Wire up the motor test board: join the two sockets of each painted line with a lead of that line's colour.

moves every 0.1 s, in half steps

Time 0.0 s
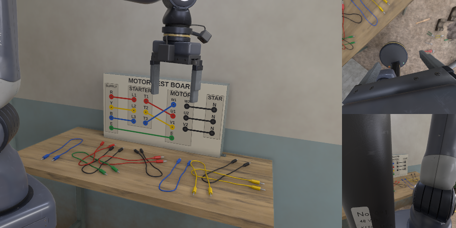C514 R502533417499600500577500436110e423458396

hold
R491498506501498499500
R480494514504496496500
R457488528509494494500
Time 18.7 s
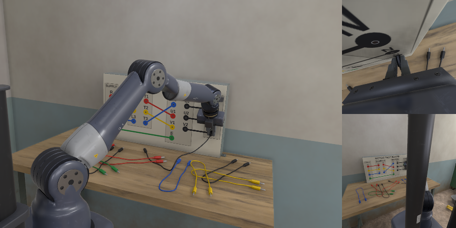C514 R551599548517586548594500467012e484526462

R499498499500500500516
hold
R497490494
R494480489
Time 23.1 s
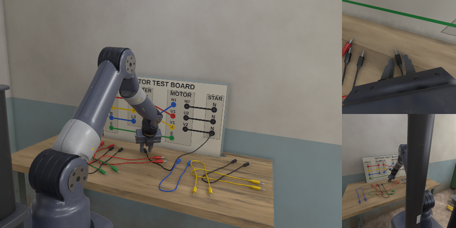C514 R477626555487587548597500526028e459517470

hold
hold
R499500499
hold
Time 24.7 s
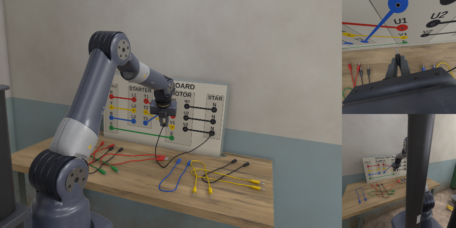C514 R499591551508587549599500484012e457506454

R555468488501530499500
R538480490501520499500
R520492495500512500500
R509498497
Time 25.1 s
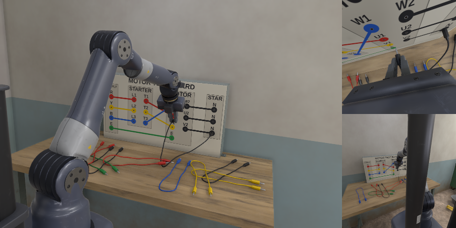C514 R508586550516587547594500467012e458506453

hold
hold
hold
hold
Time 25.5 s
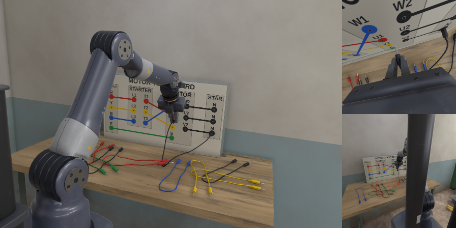C514 R509586550516587547594500467012e458506454

hold
R499496499
hold
R499498499
hold
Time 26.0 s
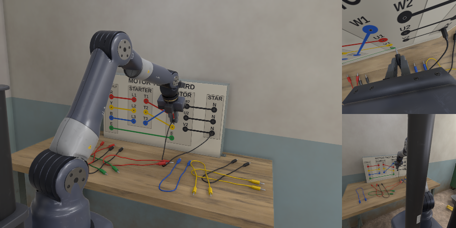C514 R508586550516587547594500467012e458506453

hold
R509510497
R520526497
R533544499
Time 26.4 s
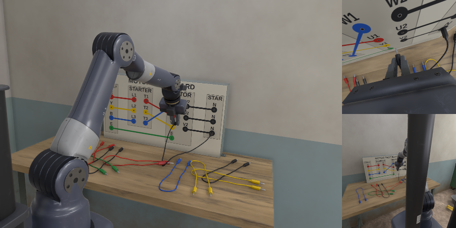C514 R511590549516587547594500467012e460507455

R540554500
R537546506
R530530513
R517514517
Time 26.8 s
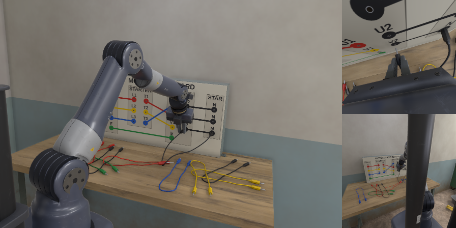C514 R519599552516587546594500467012e466512460

R510504518
R506498514
R503498509
R503496506
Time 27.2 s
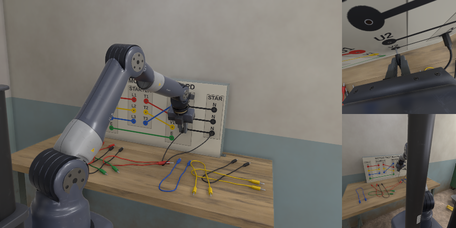C514 R520599554516587546594500467012e467515462

R501498504
hold
hold
R504500513
R510502527501500499500
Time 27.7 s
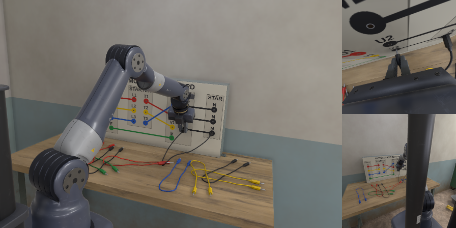C514 R520599555516587546594500467012e467516463

R514502537506500497500
R514502537
R514502537
R512502530506500497500
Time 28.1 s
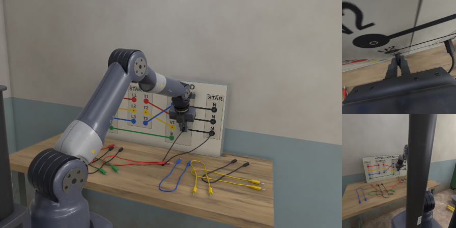C514 R521599558516588545594500467012e469519466

R511502528
R511502528510500496500
hold
R510502527509500497500
R506500514507500496500
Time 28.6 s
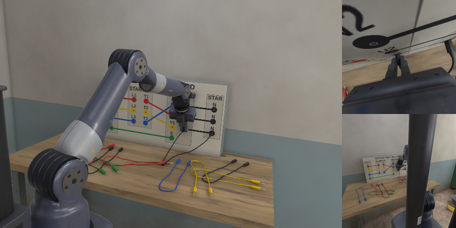C514 R521599558515588545594501467012e469519466

R501500504506500497500
R501500501
hold
hold
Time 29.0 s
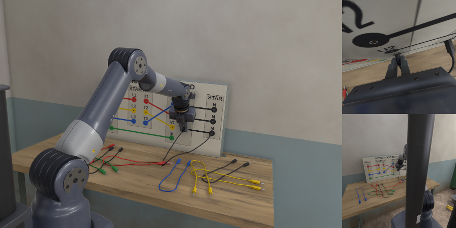C514 R521599558516588546594500467012e468518465

R500500500503500497516
R499498499501500499500
R497490494
R496480487
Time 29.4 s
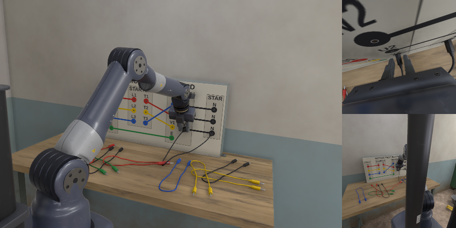C514 R521599558516587546594500467028e468517464

R487468479
R473460473500500500496
R448468473
R427484477499500501500
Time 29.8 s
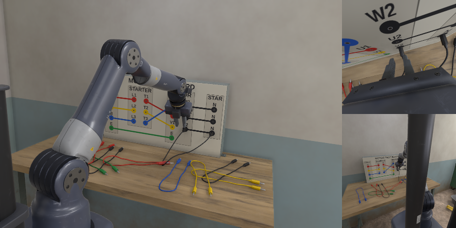C514 R515592553516587546594500467024e463511458

R407496482496500501500
R394504483496500501500
R388508483496500501500
R388510483496500501500
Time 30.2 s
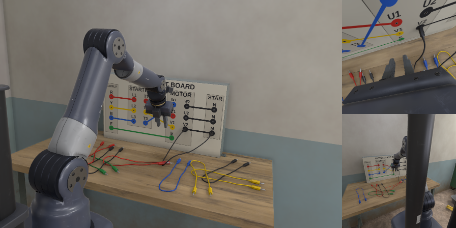C514 R493592549516589544594500467024e452504453

R388514483494500503500
R393514485
R393516485497500503500
R390516485494500503500
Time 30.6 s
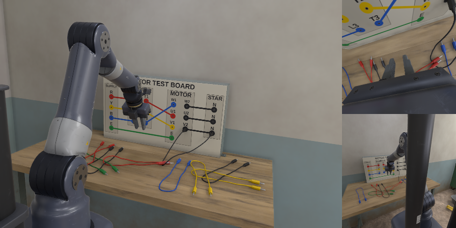C514 R468596546515590541594500467024e443501450

R390518485494500503500
R391520483494500503500
R391520483
R393520485497498503500
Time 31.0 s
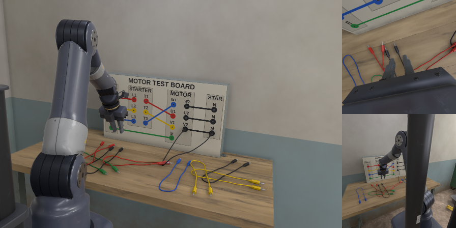C514 R445600543514592538594499466024e435501450

R391522483494498503500
R393524485494500503500
R393524485
R393526485497500503500
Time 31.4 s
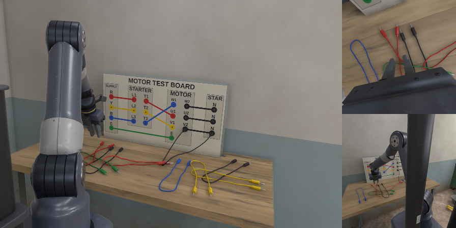C514 R420605540513593535594499467024e426502452

R398526485494500503500
R405524486
R431516489497500503500
R456510493
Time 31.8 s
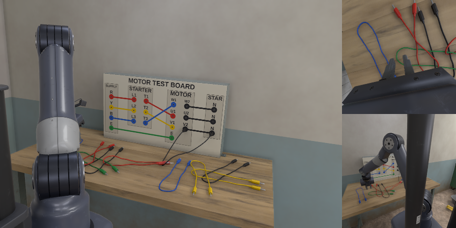C514 R401610538512594532594499467024e418505455

R479504496
hold
hold
hold
hold
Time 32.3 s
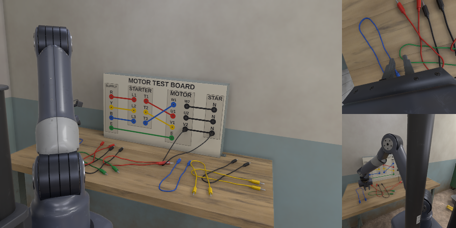C514 R398611537512594532594500467024e417505455

hold
hold
R504498499
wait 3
R503512503496500501500
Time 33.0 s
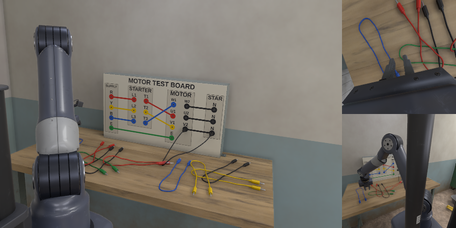C514 R398611537511594532594500467024e417505455

R504528507491500503500
R506542509490500504500
R507548507490500504500
R504544504
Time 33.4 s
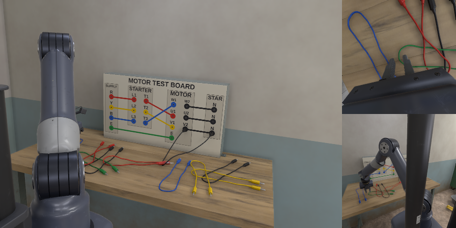C514 R399621539509597524594500467024e416509462

R501536501
R501526499
R501516499
R503506497499500501500
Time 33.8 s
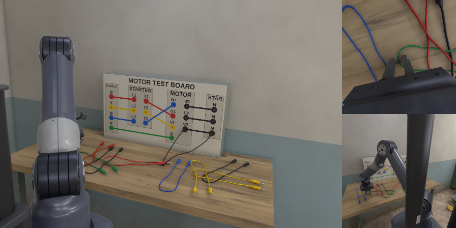C514 R399626539509597524594500467024e415512466

hold
hold
R500498500500500500476
hold
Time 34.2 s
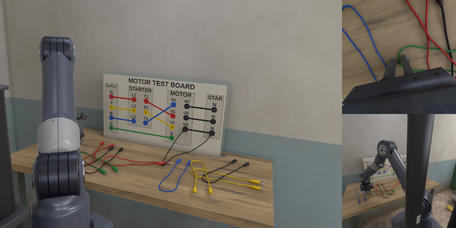C514 R399626540509597524594500467016e415512466

hold
R501498496
hold
R501498499
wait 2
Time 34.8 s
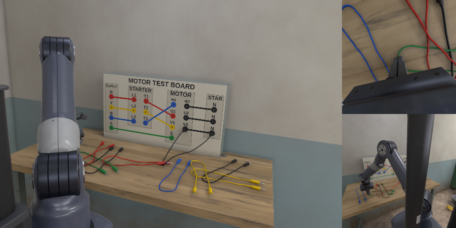C514 R399626539509597524594500467001e415512466

hold
R491494506500498500500
R480488514500496500500
R462482527500492500500
R447478538500490500500
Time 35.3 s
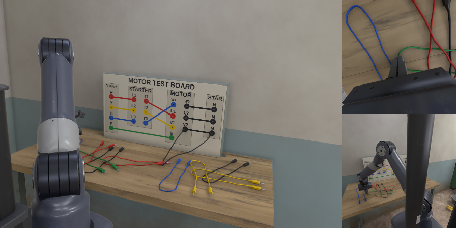C514 R395624543508597524595499470001e414514467

R437484545500490500500
R436490549501492501500
R433496549501492501500
R432496550501490501500
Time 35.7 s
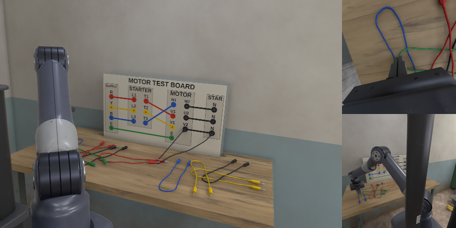C514 R380622554506597524597499476001e407521473

R430498549501490501500
R433498549501492501500
R432502547501492499500
R434504547501492499500
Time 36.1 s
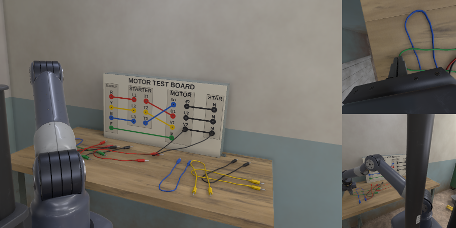C514 R365622565505597525598499482001e399533481

R434508547501494501500
R440510542501494501500
R454508531
R470504518501498501527
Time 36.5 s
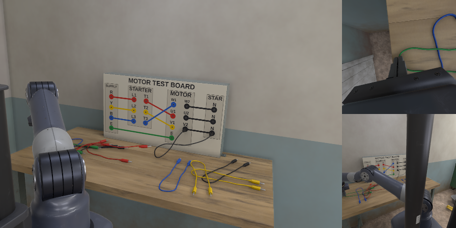C514 R353625574504597525599499487001e392551487

R486500508
hold
hold
hold
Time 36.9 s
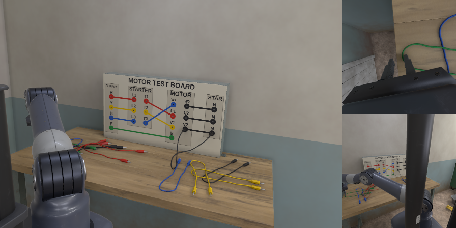C514 R351625575504597525599499487028e391555488

hold
R501494499
R501478499
R501454499
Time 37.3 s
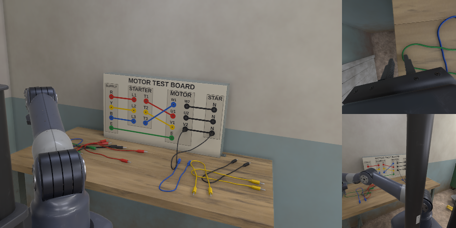C514 R351622575504597525599499487028e391555488

R501422499
R501402499
R501414499
R501444496
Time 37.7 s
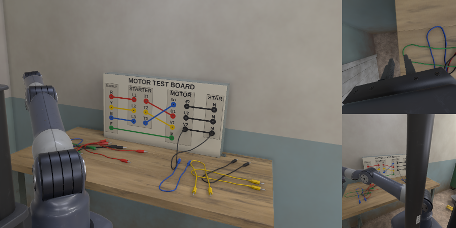C514 R350604576504597525599500487028e391554488

R501472496
hold
hold
R511498494503502500500
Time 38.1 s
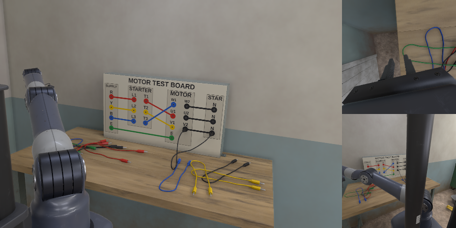C514 R351603576504597525599500487028e391555488

R523498486506508500500
R540494475510514499500
R555496468511520497500
R568496464511526497500
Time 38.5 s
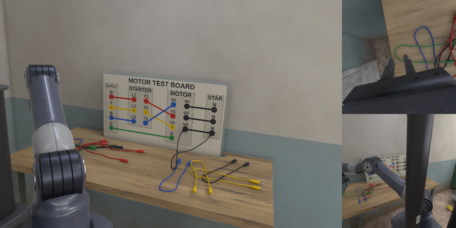C514 R360602570509594532597500474028e396535480

R574498467511530497500
R575498477510534496500
R574496487507536496500
R572498494503538497500
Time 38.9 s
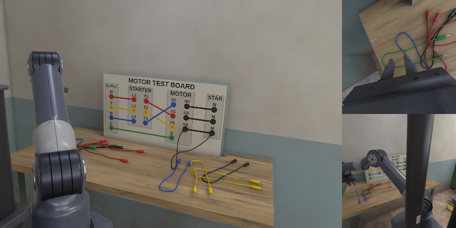C514 R376602566520592534587500451028e402524474

R572496496503538497500
R569498496503538497500
R567496496503536497500
R568496495503536497500
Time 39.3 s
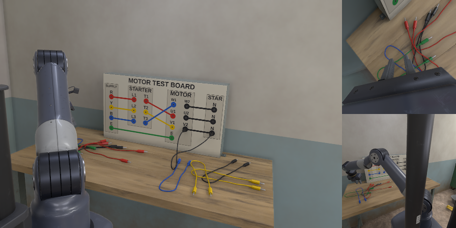C514 R391601566530591529570500428028e406523474

R571496495503538497500
R567496496503538497500
R569498496501538496500
R568498495501536496500
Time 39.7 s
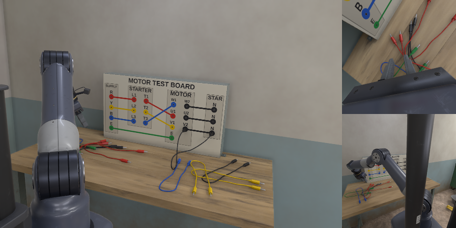C514 R406601565540589521547500412028e410523477

R567498494501536496500
R568496495501538496500
R568498495501538496500
R567498494501536496500
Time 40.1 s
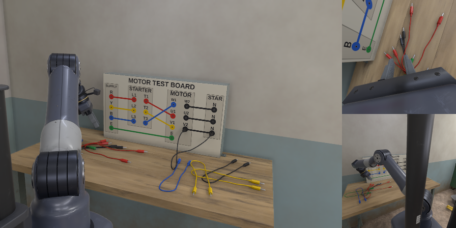C514 R421601564547588509520500402028e415525480

R567496494500536497500
R559498495500532497500
R551498495500528497500
R534498495500520497500
